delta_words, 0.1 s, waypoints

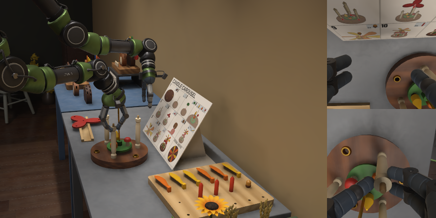R -173 524 1330, 0 100 0, -91 0 -41, 15, tips 0 -17 144, 12 15 146, -12 16 146. L -52 497 1581, 0 100 -3, 20 -3 -98, 75, tips 0 47 145, 12 -46 147, -12 -45 147. Base. Camera 685, 1 32 95, 100 -3 0

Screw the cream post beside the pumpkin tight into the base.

R right 2 up 1 near 1 cw 19 close 15t500518491i500487495m500486495 L right 0 open 1t500501500i500500500m500501500 B500500500
